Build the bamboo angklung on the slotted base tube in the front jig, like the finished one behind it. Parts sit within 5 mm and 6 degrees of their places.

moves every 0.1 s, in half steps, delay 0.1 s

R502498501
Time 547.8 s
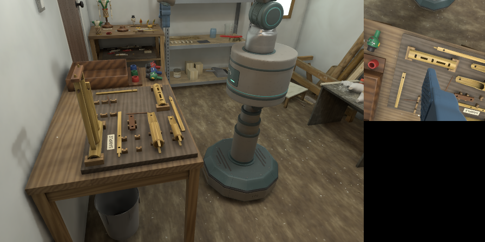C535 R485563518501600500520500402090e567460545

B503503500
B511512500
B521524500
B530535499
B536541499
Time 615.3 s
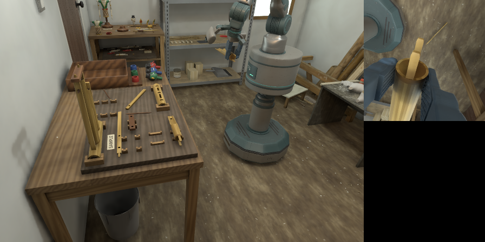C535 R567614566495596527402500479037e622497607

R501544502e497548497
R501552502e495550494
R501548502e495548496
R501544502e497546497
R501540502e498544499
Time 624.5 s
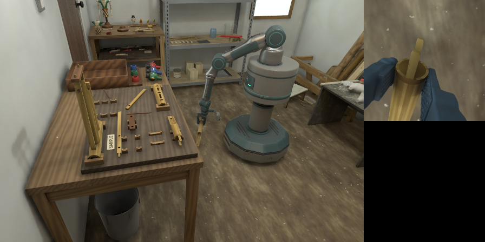C535 R556812687503598520597502478037e574656669

R498498491
R499496489
R499496489
R498496491
R500496492
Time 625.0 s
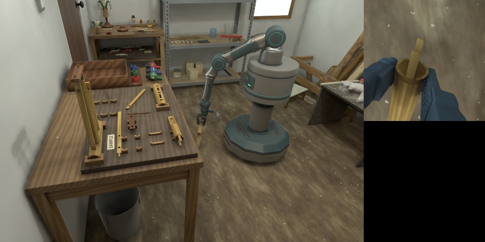C535 R555812685503598520597502478037e573656667

R500496492
R500496494
R500498494
hold
hold
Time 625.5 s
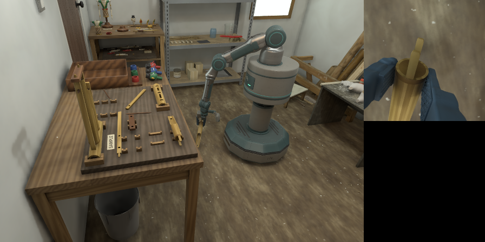C535 R555812683503598520597502478037e573656666

R502496501
hold
hold
R501496498
R501494498
R499492496
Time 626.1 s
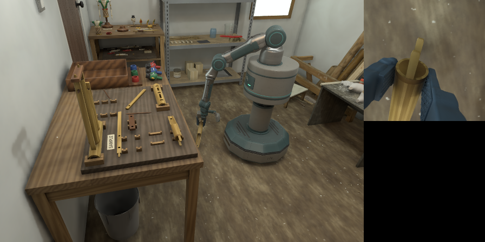C535 R555812683503598520597502478037e573656666

R500492494
R500490494
R500490494
R500490494
R500490494
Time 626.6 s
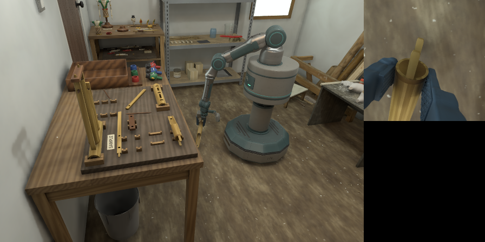C535 R555811682503598520597502478037e571654665

R500490494
R502488492
R502486494
R499484496
R500484494
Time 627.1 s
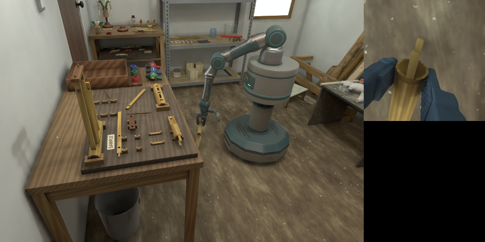C535 R554809680503598520597502478037e570652664

R502484494
R502484494
R501484496
R499484496
R501486496
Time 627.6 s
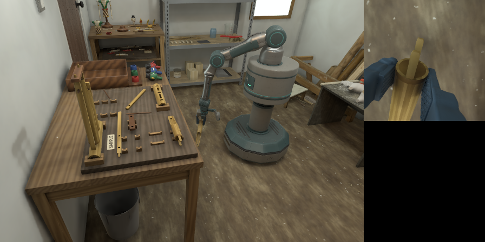C535 R554805679503598520597502478037e568649663

R501488496
hold
R501494498
hold
hold
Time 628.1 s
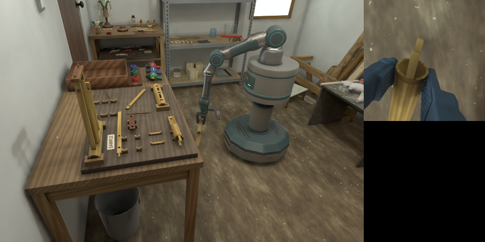C535 R554804678503598520597501478037e567647663

hold
hold
hold
R502496499
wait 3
R502498499
hold
R501500496
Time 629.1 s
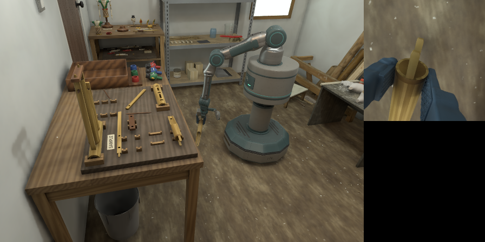C535 R554804678503598520597501478037e567647662

R500502494
R500508492
R500514492
R500518492
R500520492
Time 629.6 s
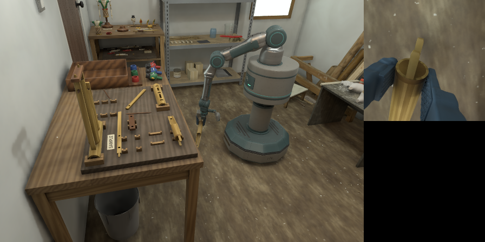C535 R554807676503598520597501478037e569650661

R498518493
R500518492
R498514491
R498510491
R496504491
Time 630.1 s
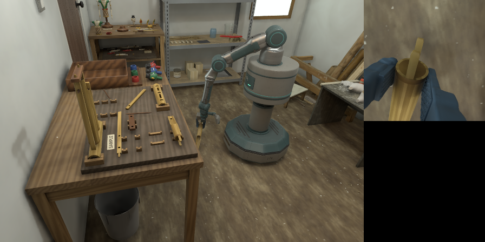C535 R554812675503598520597501478037e571655659

R499498489
R499498489
R499496489
R499496489
R499494489
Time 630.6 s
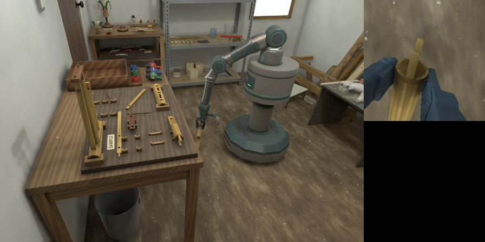C535 R553812672503598520597502478037e571656657

R498492491
R498488491
R498482491
R499478489
R499474487
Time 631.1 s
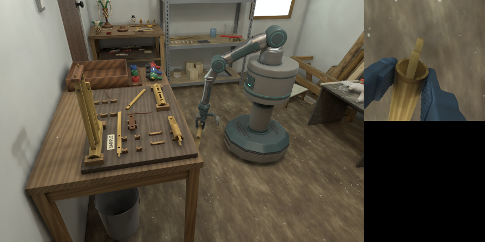C535 R552809669503598520597502478037e569653654

R501472488
R498468487
R499466487
R498464485
R500464485
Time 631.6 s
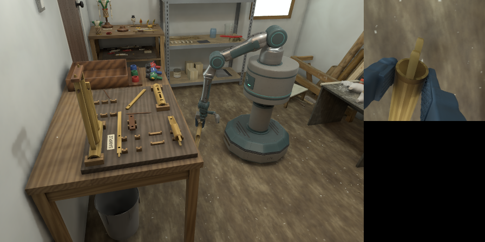C535 R551803666503598520597502478037e566647652

R499462483
R499462483502500499500
R499462483
R499462481
R497462480502500501500
